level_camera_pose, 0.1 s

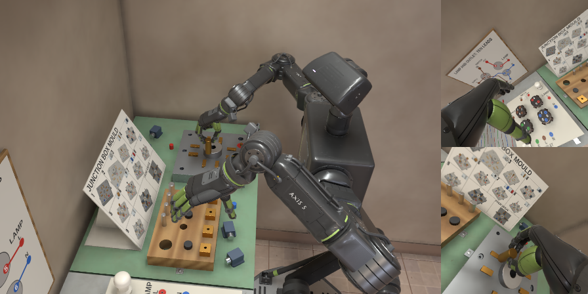R -14 1008 1273, 0 100 0, -100 0 7, 16, tips 15 32 124, 24 63 125, 6 62 124, -10 43 56, -22 42 51. L -13 702 634, 0 100 0, 100 0 -10, 96, tips 15 12 123, 21 -106 124, 4 -106 125, -13 -107 122, -28 -104 102. Base. Camera 1173, 2 63 77, 100 -3 0
R496752568500600500400500507016t500500500i500500500m500500500r500500500l500500500 L497675409500600500600500490096t500500500i500500500m500500500r500500500l500500500 B500500500

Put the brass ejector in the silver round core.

R499752579501600500400501507001t502514496i498491497m500495498r500500501l501499501
